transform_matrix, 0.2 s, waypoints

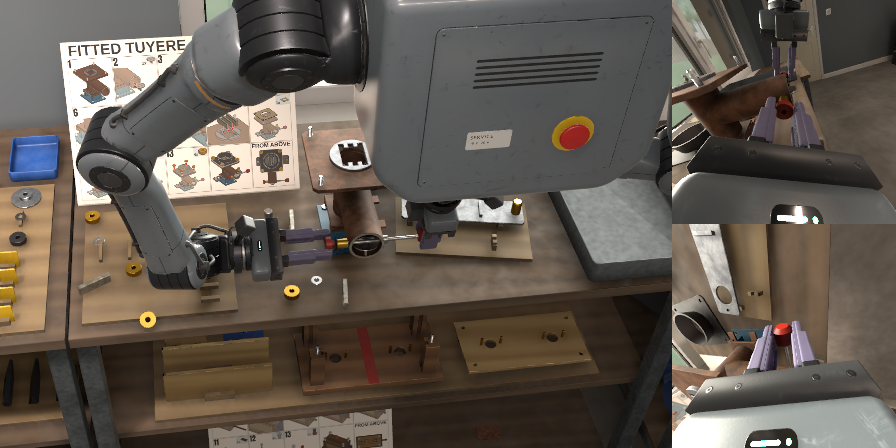R 263 -29 920, 30 -1 -96, -96 0 -30, 24. L 265 147 915, -1 -100 0, -89 0 -46, 25. Base. Camera -872 362 2075, 71 -15 -69, -17 -99 4
right matrix: -0.003 -0.955 0.296 0.263 -1.000 0.001 -0.010 -0.029 0.009 -0.296 -0.955 0.920; gripper: 0.024
left matrix: -0.460 -0.888 -0.005 0.265 0.004 0.004 -1.000 0.147 0.888 -0.460 0.002 0.915; gripper: 0.025
base: 0.000 0.000 0.000

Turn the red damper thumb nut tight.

right matrix: -0.001 -0.956 0.294 0.262 -1.000 0.002 0.001 -0.027 -0.001 -0.294 -0.956 0.920; gripper: 0.001
left matrix: -0.705 -0.709 -0.009 0.265 0.000 0.013 -1.000 0.148 0.709 -0.705 -0.009 0.914; gripper: 0.040
